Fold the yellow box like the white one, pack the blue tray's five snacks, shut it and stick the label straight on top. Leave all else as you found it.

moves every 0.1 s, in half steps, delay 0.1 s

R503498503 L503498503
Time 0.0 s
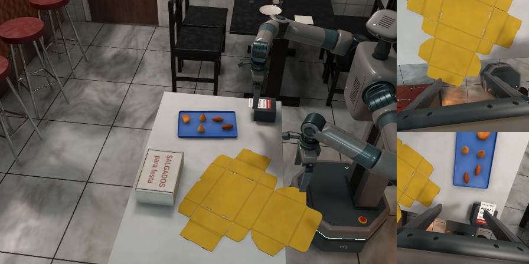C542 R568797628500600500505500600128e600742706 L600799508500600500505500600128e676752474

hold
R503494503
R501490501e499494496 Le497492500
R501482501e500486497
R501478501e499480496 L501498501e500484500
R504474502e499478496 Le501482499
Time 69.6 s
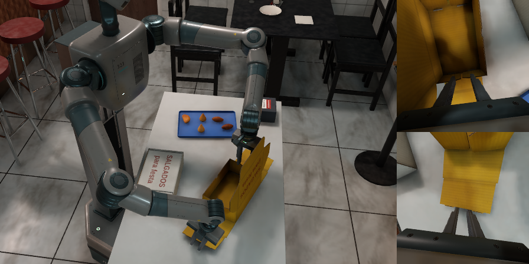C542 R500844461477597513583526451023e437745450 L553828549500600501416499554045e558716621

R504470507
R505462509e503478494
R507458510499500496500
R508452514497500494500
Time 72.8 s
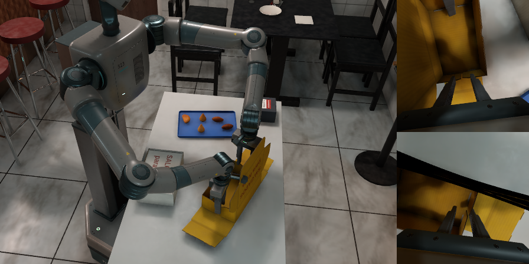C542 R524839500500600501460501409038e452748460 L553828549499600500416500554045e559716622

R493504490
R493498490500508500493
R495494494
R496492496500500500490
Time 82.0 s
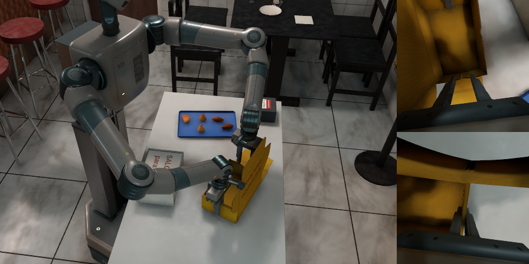C542 R522842497500600500448500415009e451747459 L552828549499600500416500554046e559716621

R500518500e507506507
R500522500
R500522500500500500506
R500520500501500501512
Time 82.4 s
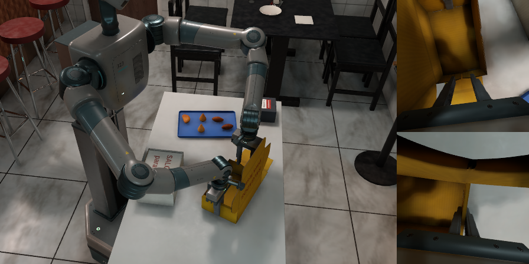C542 R522842497501600500448500415010e451747460 L552828549500600500416500554046e558716621

hold
R501498501
R499474501
R499450501
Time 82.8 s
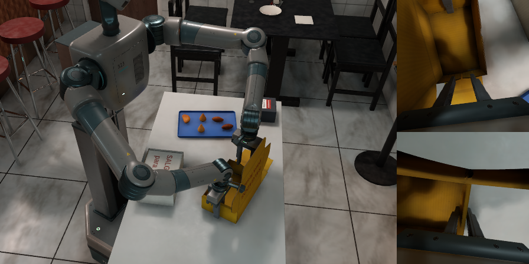C542 R522844497500600500448500415022e451748460 L553828549499600500416499554046e559716622

R500422500
R500408500
R500404500e500446483
R497414500e505448487
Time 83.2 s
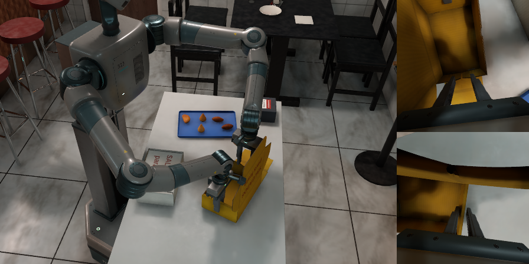C542 R522832497501600500448500415022e450743458 L553828549499600500416499554046e559716622

R493440490
R488470481
R489500483
R493518490
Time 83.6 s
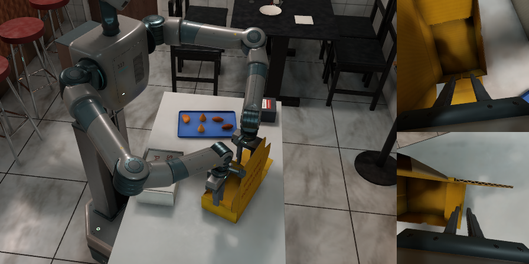C542 R521822495500600500448500415022e449735455 L552828549499600500416500554046e559716621

R497528497
R499530501
R500530503
R500538503
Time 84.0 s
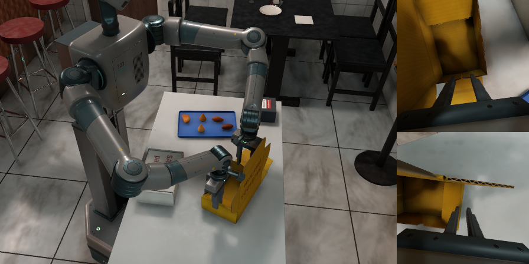C542 R520825494501600501448501415021e448737454 L552828549500600500416500554046e559716621

R499546501
R497550500
hold
hold
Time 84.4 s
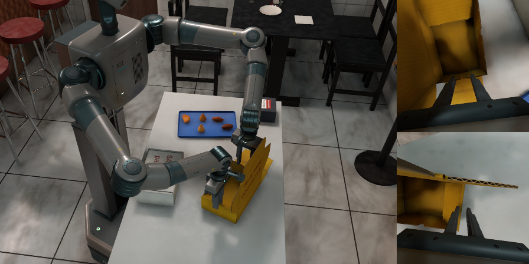C542 R521826495501600502448502414021e448738455 L552828549500600499416500554046e558716621

R497548497
hold
hold
R497518497
R496490498
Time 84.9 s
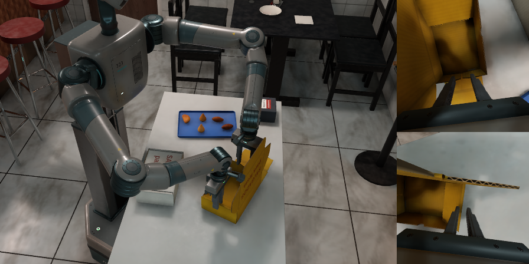C542 R521826495501600502449502414022e448738455 L552828549500600499416500554046e558716621

R496470498
R499454501496502501534e504470496
R508460514e515476505
R516484529e531488518
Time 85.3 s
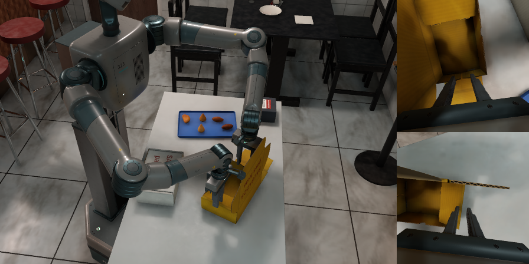C542 R521821495500600501448501415038e448736454 L552828549499600500416499554046e559716622

R522520535
R523542530
R515554522
R508552512
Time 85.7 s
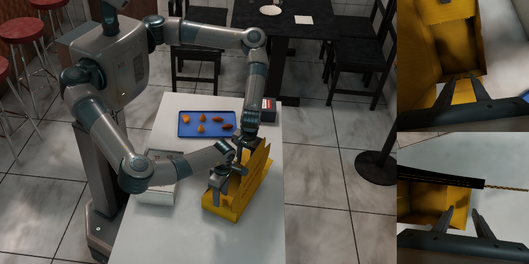C542 R524824499500600500448500415056e452736457 L552828549499600500416499554046e559716622

R501546504
R500540503500500500497
R500536503
R499536501500500500494
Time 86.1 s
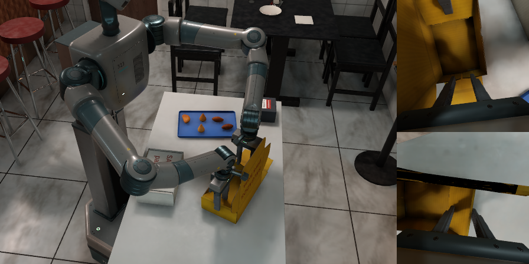C542 R524833500500600500448500415053e454742460 L552828549499600500416499554046e559716622

R500534497
R496536496500500500492
R496530493
R493528493500500500492
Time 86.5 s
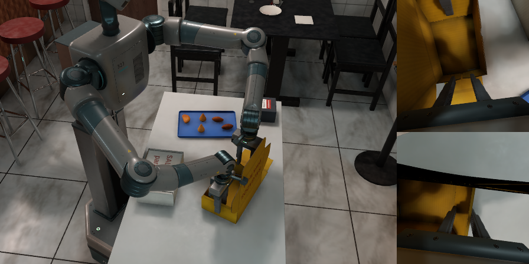C542 R524839500500600500448500415039e453746461 L552828549499600500416499554046e558716622

R495518491
R492512494500500500496
R492504494
R490498493500500500494
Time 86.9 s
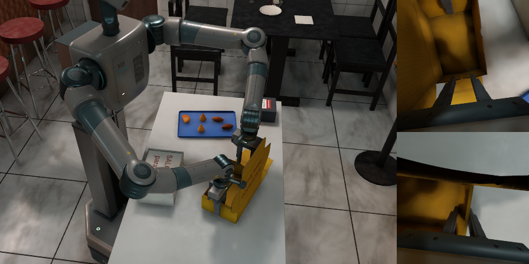C542 R523841499500600500448500415028e452747460 L552828549499600500416499554046e558716622

R493494493
R496492493
hold
hold
